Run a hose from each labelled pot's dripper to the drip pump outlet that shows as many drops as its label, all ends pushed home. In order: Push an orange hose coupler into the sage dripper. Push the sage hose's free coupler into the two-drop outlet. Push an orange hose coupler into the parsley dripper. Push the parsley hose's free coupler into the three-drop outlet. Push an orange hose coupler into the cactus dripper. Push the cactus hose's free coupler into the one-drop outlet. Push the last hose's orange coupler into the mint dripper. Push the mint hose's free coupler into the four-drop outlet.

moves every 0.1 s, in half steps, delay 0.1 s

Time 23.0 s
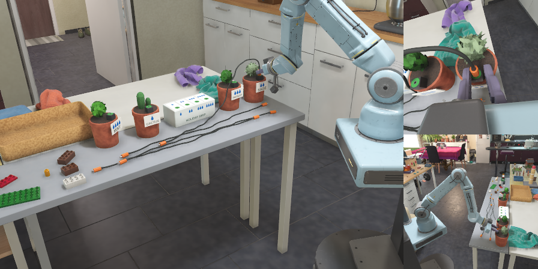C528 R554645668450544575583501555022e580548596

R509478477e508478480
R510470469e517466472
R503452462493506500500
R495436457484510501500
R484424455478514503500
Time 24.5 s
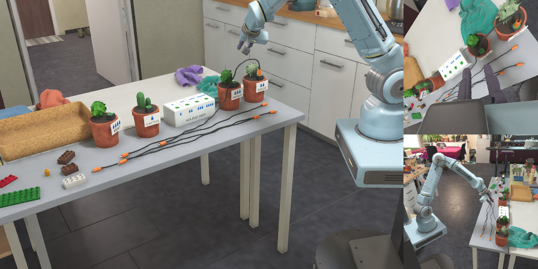C528 R530609635469578554595527515022e586529549

R429536445469520504500
R430544446469518504500
R431550448472518505500
R431556445472518505500
R434558448473516504500
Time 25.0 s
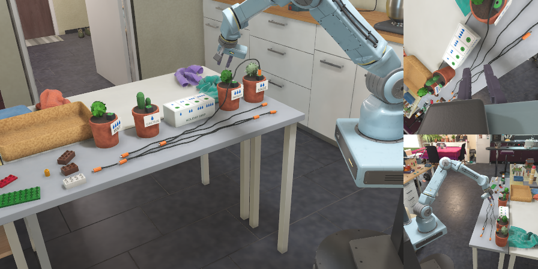C528 R510620619475590536594531489022e572541544

R434560448473516504500
R434562448471518503500e452556504
R435560450472518505500
R435560450472516505500
R436560449471518503500
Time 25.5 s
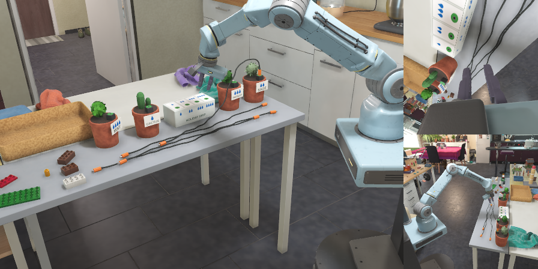C528 R491637605476596515590528465022e559555545

R436556452471518503500
R439550452472518505500
R441546456470520506500
R444542456468520507500
R446538459469518504500
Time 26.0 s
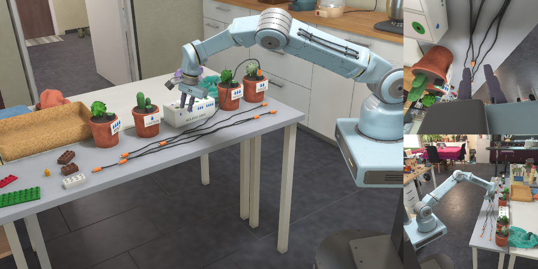C528 R474652591473596492580517443022e549571550

R450536462469518504500
R456536467470520506500
R466536475475518505500
R474538484479512505500
R483538490488506503500
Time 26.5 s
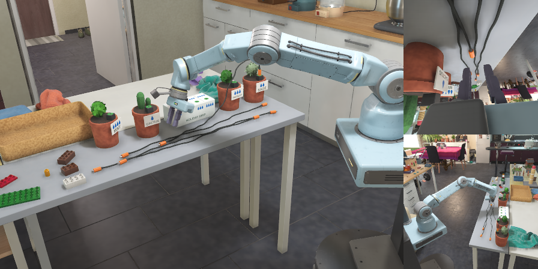C528 R463662582467590471569502427022e544585556

R492534496496504501500
R498524497
R500512500
R500502500
hold
